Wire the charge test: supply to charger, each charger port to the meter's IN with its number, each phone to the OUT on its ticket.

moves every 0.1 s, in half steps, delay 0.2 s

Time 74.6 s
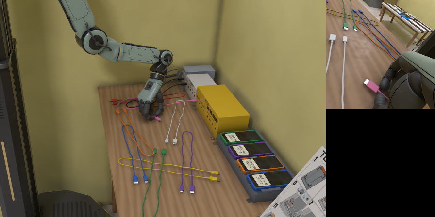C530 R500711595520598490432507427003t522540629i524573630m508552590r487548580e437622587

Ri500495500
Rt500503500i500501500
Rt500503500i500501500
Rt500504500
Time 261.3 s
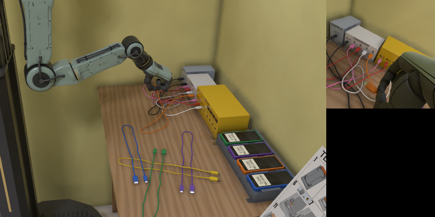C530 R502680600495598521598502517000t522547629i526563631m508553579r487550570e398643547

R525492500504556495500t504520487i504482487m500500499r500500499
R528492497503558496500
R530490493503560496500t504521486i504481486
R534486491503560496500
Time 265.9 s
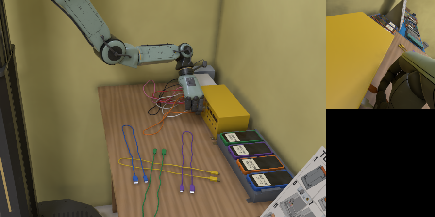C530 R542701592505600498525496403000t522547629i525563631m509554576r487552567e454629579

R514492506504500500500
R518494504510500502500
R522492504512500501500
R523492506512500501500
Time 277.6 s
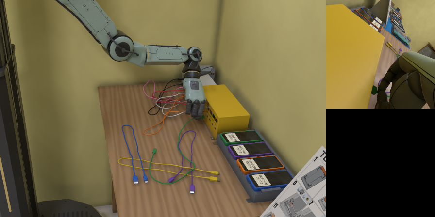C530 R542701581497599490509491401000t520549630i525564631m508553581r487550572e462624579

R506500503t503508496i501494496
R508500503i501493496
Rt504509495
Ri502492495
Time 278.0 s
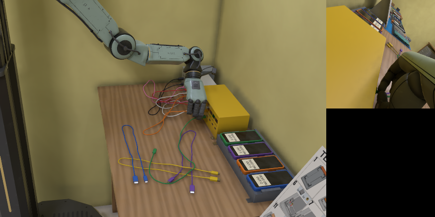C530 R543701581497599490509490401000t520549630i525564631m508553583r487549573e464623580

Rt504510495i502491495m500500499
Rt504511494r500501500
Ri502490494r500501499
R500500500501498493500t504512493
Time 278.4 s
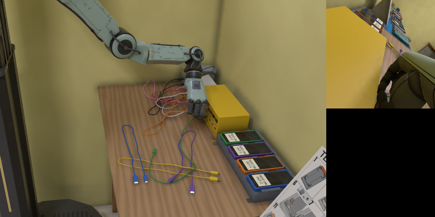C530 R543701581497599490509491401000t520549630i526564631m508553583r487549574e464622580

R497500499503496485500i501489493m500500499
R497500499504494478500t503513492
R498500501505492470500
R499500503504490469500
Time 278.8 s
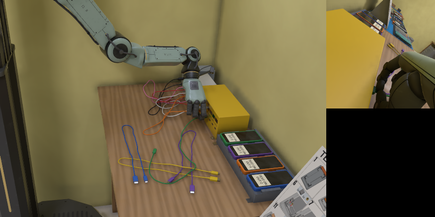C530 R543701581505600492510491401000t522549630i531563632m508553582r487550573e460626578

R499500503502492474500t502514492i496488492m500500499r500500499
R499500503502496483500m500500498r500500498
Ri498486491
Rt506511494i503488493
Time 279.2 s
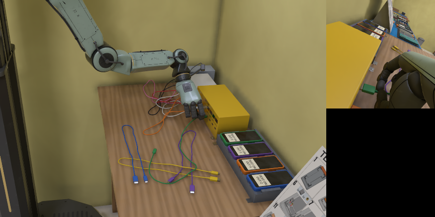C530 R544701581525597495514491401000t519551629i526564632m508553581r487550572e448633573

Rt505508496i502491495m500500501r500500501
R497500499t504505497i501494496
R499500503504504500500t504504498m500500503r500500503
R503500505511510499500m500500503r500499503
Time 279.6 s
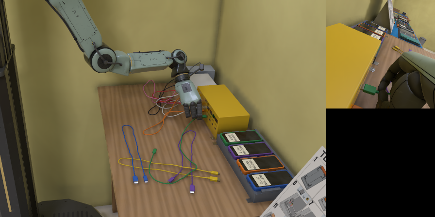C530 R544701581526596495514491401000t519550629i525564632m509553581r487550572e446634573

R510498506511510499500m500500503
R516496505
R521496505r500500501
R524496508
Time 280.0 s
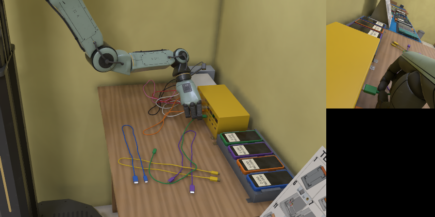C530 R544701582526596499508497400000t518549629i525564632m509553584r487549574e448633573

R522496507m500500501
R518496504502498499500
R510498502
R500500500
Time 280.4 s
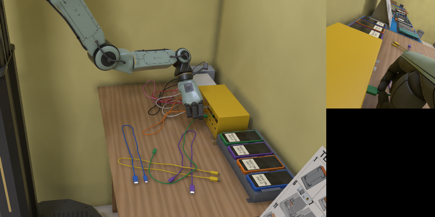C530 R546701583526597500508497400000t517549629i525564631m508553585r487549575e450632574

R497500499
hold
hold
R500500500i500496498r500500501
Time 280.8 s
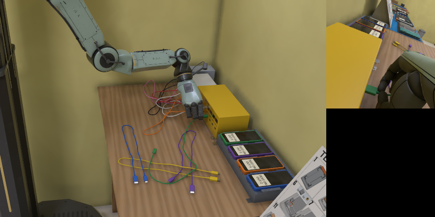C530 R545701583526596500509498400000t518549629i526564631m508553585r487549575e448633573

Rt504500498i500500498m499500502r500500502
Rt504494499i499506499m499500504r500499504
Rt504491500i499509500m500500503
Rt502492500m500500502
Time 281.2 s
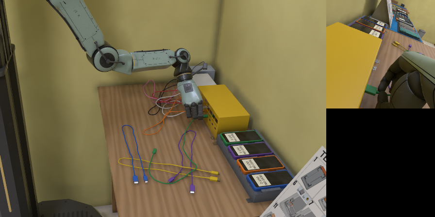C530 R545701583526596500509498400000t520547629i525565630m508552587r487549577e448633573

Rt500496500m500500501r500500501
Rm500500501
hold
hold
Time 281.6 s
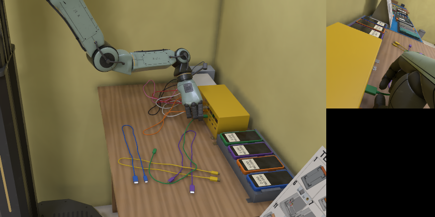C530 R545701583526596500509498400004t522540629i524573631m508552589r487548580e448633573

R498500501
R496494500501500497500
R490476498502500495500
R484462491503498492500
R477460474503490492500
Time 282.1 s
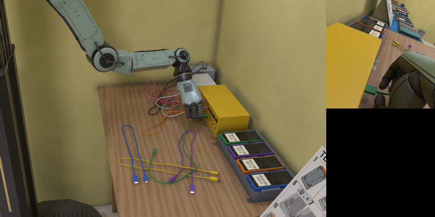C530 R545701583527596500509498400004t522540629i524573631m508552589r487548580e448634573

R473464458505482493500
R477476440508470498500
R483488421507458505500
R483496416505454509500
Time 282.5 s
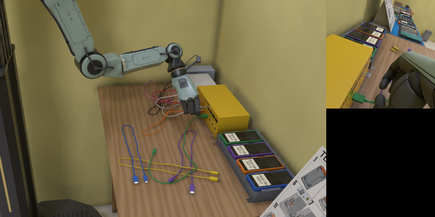C530 R541692578532595505516500401004t522540629i524573631m508552589r487548580e436639566

R476500424502454508500
R471502432501454506500t500501500
R464504440498456505500
R459504444496456505500
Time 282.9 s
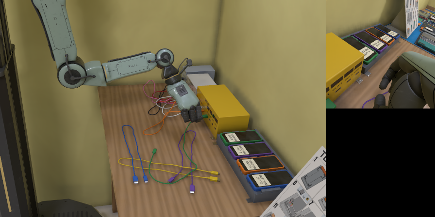C530 R535691559521596520552507415004t522540629i524573631m508552589r487548580e418643553

R457506448495456503500
R457508453496458502500
R456508455494460501500
R454506456494462501500
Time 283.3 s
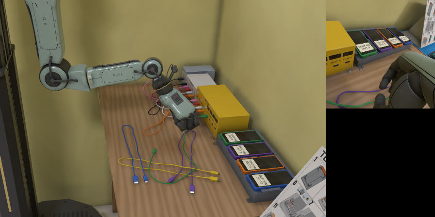C530 R527692549511597523575507434003t522541629i524573631m508553589r487548580e409644552

R450508456494460501500
R447508455491460500500
R444510455489462501500
R445514456491464500500
